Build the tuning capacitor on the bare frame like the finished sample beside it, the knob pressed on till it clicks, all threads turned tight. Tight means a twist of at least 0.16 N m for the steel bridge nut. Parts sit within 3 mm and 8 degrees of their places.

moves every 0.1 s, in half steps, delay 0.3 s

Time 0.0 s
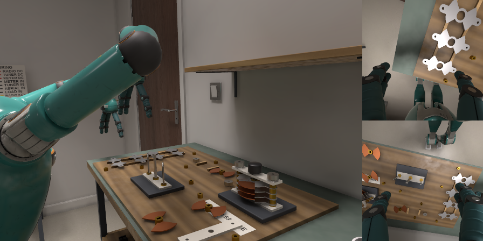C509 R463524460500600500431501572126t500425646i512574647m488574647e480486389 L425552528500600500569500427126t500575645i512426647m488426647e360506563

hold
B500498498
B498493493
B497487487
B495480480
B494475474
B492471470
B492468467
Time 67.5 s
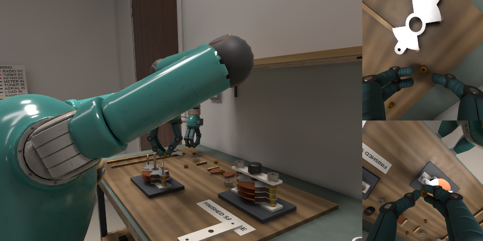C509 R486553438498600501405498530004t500488645i512510646m488510647e523493370 L515575538497600494544507589031t500525630i512476630m488477630e443519530

hold
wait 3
R500508500503500503500 L499518502t500495500i500505500m500505500
R499516502505500505500 L499536502
R500518500 L500540500t500495500i500505500
R500520500t500507497i500494497m500493497e501506502 L500530500t500497500i500505500m500505500
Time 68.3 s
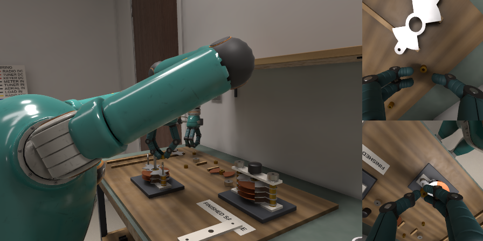C509 R485554437497600501404497528004t500488645i512510646m488510647e523494370 L515575538497600494544507589031t500525630i512476630m488477630e443519530

R500530500e504508501 L500518500502502499500t500498500i500505500m500505500
R500540500e505514505 L500510500t500498499i500505500m500505500
R500540500 L500504500500500500500t500497499i500505500m500505500
R500532500 Lt500496500i500505500m500505500
R500518500 Lt500496500i500505500m500505500
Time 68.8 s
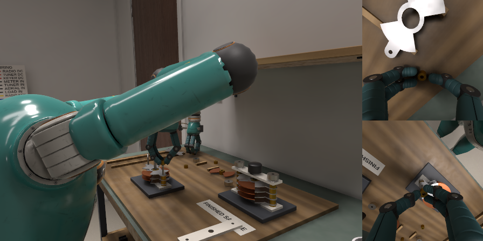C509 R485560437495600503404494528004t500488645i512509646m488509646e524496369 L515583539497600494545506589019t500519630i512483631m488483630e442523531

Lt500496500i500505500m500505500
Lt500496500i500505500m500505500
Lt500501500i500501500m500501500
Lt500499499i500501499m500501499
Lt500497497i500502498m500502498
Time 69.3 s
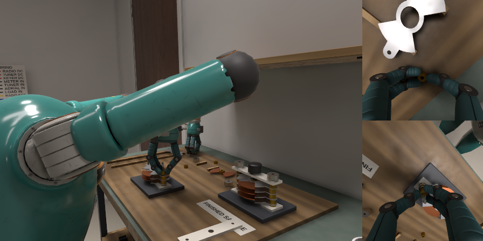C509 R485567437495600503404494528004t500488645i512509646m488509646e525500370 L515583539497600494545506589008t500515630i512490631m488490631e442523531

Lt500495497i500503498m500503498
Li500503498
Lt500495498i500504498m500504498
hold
Rt500505498i500496499m500495498 L500498500
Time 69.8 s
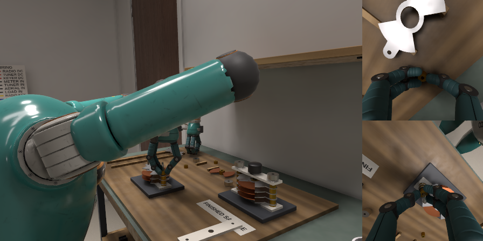C509 R485567437495600503404494528004t500488645i512509646m488509646e525500370 L515583539497600494545506589006t500514629i512491630m488491630e442523531

R500502500t500502499i500499499m500498499 L498488499
Rt500499500i500501500m500501500 L497478497
R500492500t500498500i500502500m500502500 L487464486500504500500
R500478500t500497500i500503500m500503500 L475456472500510500500e471466515
R500458500500502500500t500496500i500504500m500504500 L457456452500516500500
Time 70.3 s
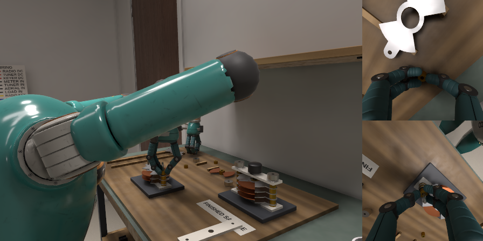C509 R485567437495600503404494528005t500487645i512510646m488510646e525500370 L515582539497600494545507589006t500514629i512491631m488491630e442523531

R503446503500506500500t500491500i500512500m500512500 L443462436500520500500
R513454512500514500500i500510500 L437468428500522500500
R524470526498526499500t500494500m500508500 L438468426498522501500
R539488538498540499500 L441468423498522501500
R554502551499552498500e495496526 L444468420498522501500
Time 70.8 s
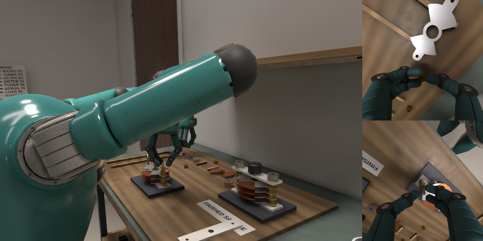C509 R485559438495600503405494530016t500482645i512515646m488515647e524496369 L506572529497600495555506584005t500514629i512491631m488491630e433515536

R564516552499558498500e494496529 L447470416499522502500
R567522550498560499500 L451470415499522502500
R572530547498562499500 L456472413498522501500
R573536544499562498500 L457476411498522501500
R571536543499562498500 L461474410499522502500e521476483
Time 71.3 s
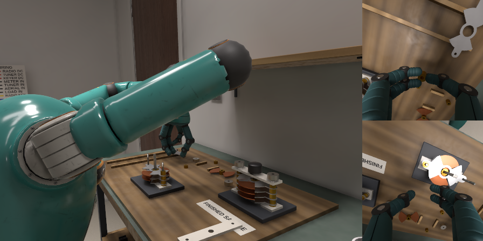C509 R497556448497600503424496564029t500476645i512523646m488523647e523494375 L490564507495600495570507571005t500514629i512491631m488491630e424510539

R571536543499562498500 L464472409499524502500e529474479
R570534545498562499500 L464472409498524501500e532474476
R570532547498560499500 L465474413498522501500e534478474
R563526543498554499500 L471490425498518501500
R554518536498546499500 L478506440498514501500
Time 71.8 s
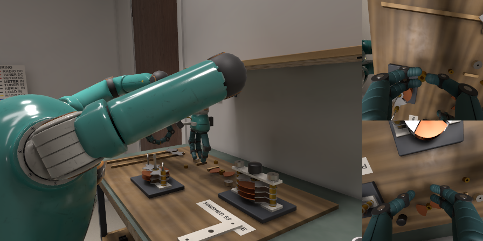C509 R516565461499600502472498596029t500476645i512523646m488523647e523500384 L479557483494600497584507554005t500514629i512491631m488491630e427504536

R537510523500532500500e489508530 L485516465499510502500
R521506512501518498500 L494520484
R509500507501508498500 L499512496498502499500
L499504498498500499500
L500500500
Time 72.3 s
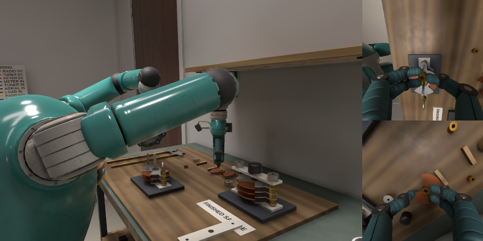C509 R532571471499600500518501598029t500476645i512523646m488523647e520506397 L471555465492600497591508540005t500514629i512491631m488491630e435501530

R500500500
hold
hold
hold
Ri500507501
hold
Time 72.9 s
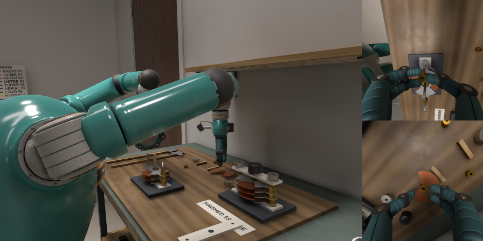C509 R533571472500600500521500598029t500476645i512523646m488523647e520506398 L471557464492600497591509540005t500514629i512491631m488491630e436502530

Ri500507501
Ri500507501
Ri500507501
Ri500507501
Ri500507501
Ri500507500
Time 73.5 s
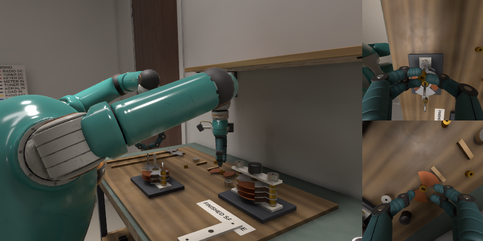C509 R533571472500600500521500598034t500476645i512531647m488523647e520506398 L471557464492600497591509540005t500514629i512491631m488491630e436502530

Ri500507500 Lt500496499i500505497m500505497
Ri500507500
Ri500507500
Ri500507500
R500502500i500507500 L500502500
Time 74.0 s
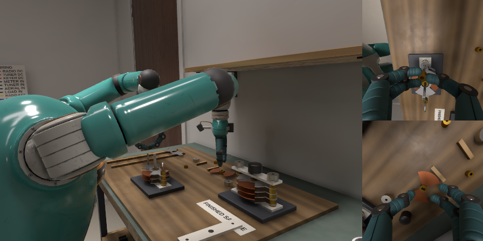C509 R533571472500600500521500598039t500476645i512541648m488523647e520506398 L471557464492600497591509540005t500514629i512491631m488491630e436502530

R498510501i500507499 L502508499499500504500
R497520503500498500500i500506499 L505516497496500505500
R497528503i500505500 L504520499
R499530502i500503500 L502520501
R500526500i500502500 L498530499
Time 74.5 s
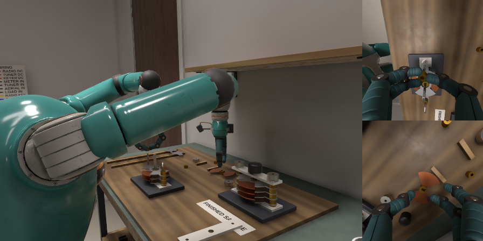C509 R533573472500600500521500598043t500476645i512551648m488523647e520506398 L471558464490599496591510540005t500514630i512491631m488491630e436503530

R500522500i500502500 L500540500
R502514501 L500540500
R500516500500500500500i500501501 L500532500
L502518501
Ri500501501
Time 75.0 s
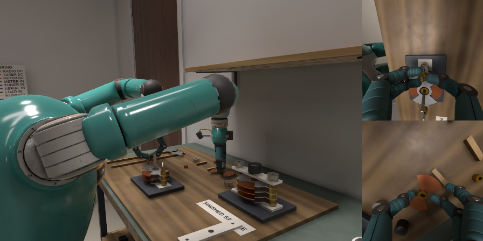C509 R532578472500600501520499598045t500476645i512554648m488523647e521509398 L472566464490599495591511540005t500514630i512491630m488491630e438507531

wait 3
Ri500502500
Ri500503500 L501500502
hold
hold
Rt500505500i500502500m500497500
hold
